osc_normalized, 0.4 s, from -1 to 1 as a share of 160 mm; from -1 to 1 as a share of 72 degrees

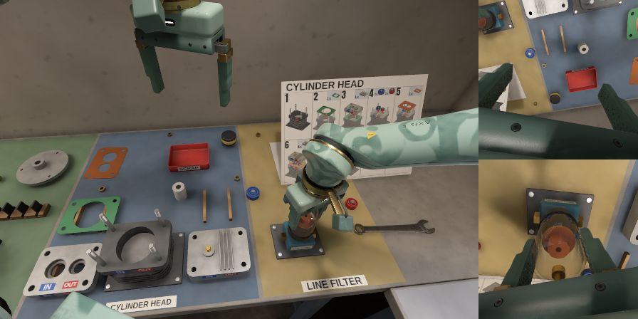R 420 -27 114, 0 0 -100, -69 73 0, 54. L 423 213 382, 0 0 -100, 0 100 0, 110. Base. Head 19 47. Camera 125 26 584, 65 22 -73, 33 -95 0

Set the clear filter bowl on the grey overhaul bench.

[-0.001, -0.001, 0.067, 0.000, 0.001, -0.151, 0.19, 0.000, 0.000, 0.000, 0.000, 0.000, 0.000, -1.00, 0.000, 0.000, 0.000, 0.000, 0.000]
